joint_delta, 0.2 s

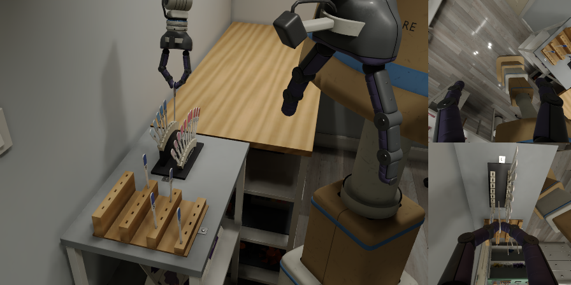R joints 88 104 -110 96 -59 12 -52, 211 -570 252, 19 22 -96, -71 71 3, 0, tips 0 -6 145, 0 7 146. L joints 134 18 -108 96 -83 41 -106, 368 178 536, 0 0 -100, 0 -100 0, 126, tips 0 75 146, 0 -74 147. Torso joints 723. Base. Camera 672 441 770, -43 -72 -54, -87 50 2

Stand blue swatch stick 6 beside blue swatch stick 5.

R487488475468534514483500t500514493i500479488 L500500499499500500499500 B500500500
